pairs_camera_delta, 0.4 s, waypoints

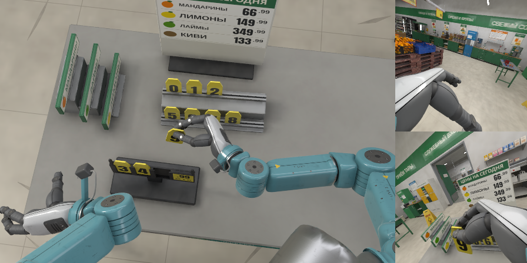R -44 -3 1262, -89 -1 45, 16 -94 31, 0, tips 15 37 124, 21 51 125, 4 51 125. L -315 121 1004, -48 -38 79, 79 -57 21, 96, tips 15 12 123, 21 -106 124, 4 -106 125. Base. Camera 1440, 0 -35 -94

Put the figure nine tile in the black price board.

R: position x=-31 y=+67 z=+3 rotation rx=+0.4 ry=-2.4 rz=+1.0 thumb thumb_x=+1 thumb_y=+10 thumb_z=-4 index index_x=-1 index_y=-7 index_z=-3 middle middle_x=+0 middle_y=-4 middle_z=-2 | L: position x=+0 y=+0 z=+0 | base forward=+0 left=+0 turn_left=+0.0
